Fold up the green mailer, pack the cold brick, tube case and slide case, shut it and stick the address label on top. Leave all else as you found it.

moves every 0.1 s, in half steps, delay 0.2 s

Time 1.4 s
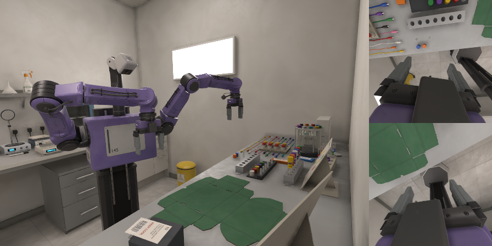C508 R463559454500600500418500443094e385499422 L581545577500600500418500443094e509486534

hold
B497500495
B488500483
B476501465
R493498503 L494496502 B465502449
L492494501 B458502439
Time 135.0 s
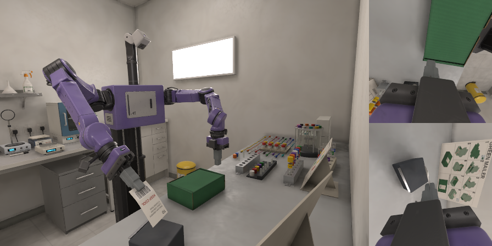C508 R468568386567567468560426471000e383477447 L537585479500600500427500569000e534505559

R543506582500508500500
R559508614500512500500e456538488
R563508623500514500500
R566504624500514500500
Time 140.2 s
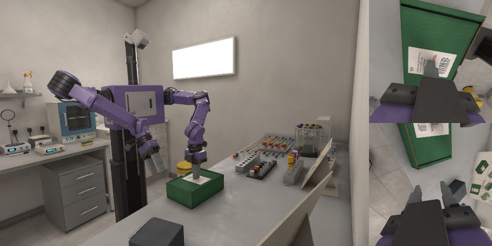C508 R470582457539584464562447442050e388488444 L511597471500600500427500569000e525510547

L483518516e504512505
L493518505e501516502
hold
hold
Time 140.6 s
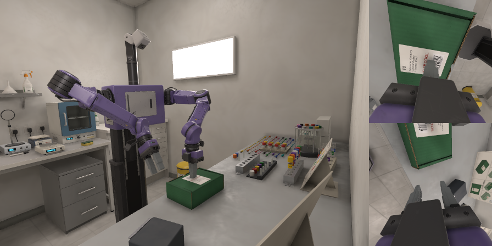C508 R470582457539585463562447442050e388487444 L507598475500600500427500569000e526509549

L500506500
L500496500
L499486503
L485486515
L472492527
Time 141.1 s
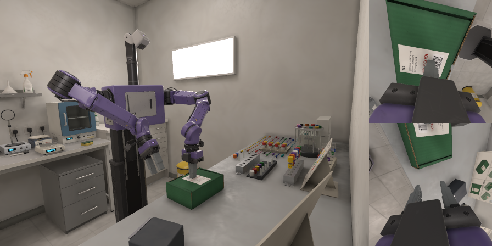C508 R470582457539585463562447442050e388488444 L507598475500600500427500569000e526509549

L472508527
L483520516
L494520507
L498512501
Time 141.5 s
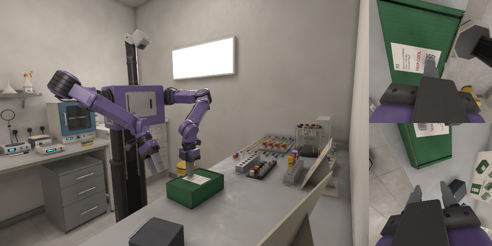C508 R470582457539585463562447442050e388488444 L504597478500600500427500569000e528507550

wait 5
R501500497
hold
hold
hold
L508466508500500500500e515480515
L517426521499500498519e527456534
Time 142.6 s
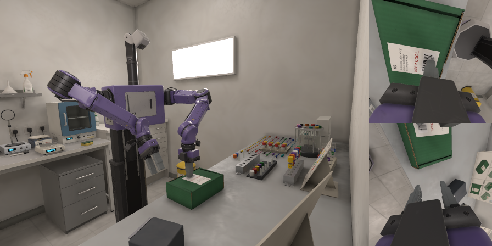C508 R470582457539585463562447442050e388488444 L503598478500600500427501569000e528507550

L543404545496500495500e547434565
L563410571492500492535e558436591
L579424590492500491500e560440611
R501500502 L586432596492500491515e557454624
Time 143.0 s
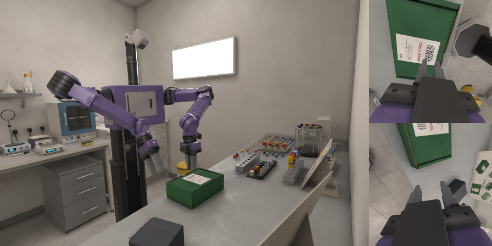C508 R470582456539585464562447442050e388487444 L507588482502600498427503569032e531502555

L589434597492500491500
L583438593492500491500
L559454568494500492500
hold
